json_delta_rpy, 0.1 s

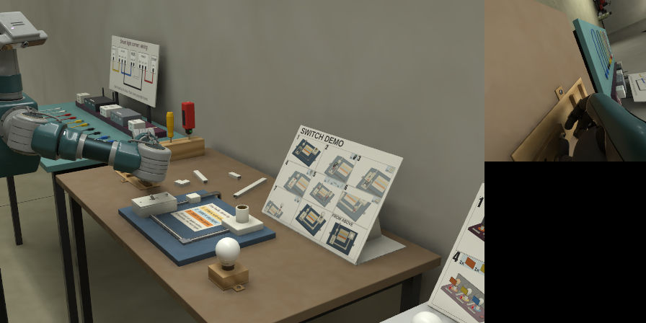R 484 95 -2, 40 12 -91, -28 96 0, 6, tips 17 32 106, 18 63 108, 7 43 74, -10 40 66, -22 39 60. Base. Camera -222 -1760 688, 49 81 -31, 85 -52 -1

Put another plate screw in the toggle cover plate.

{"arm": {"position": {"x": 0.3, "y": -0.4, "z": -1.8}, "grip": 0.00}}
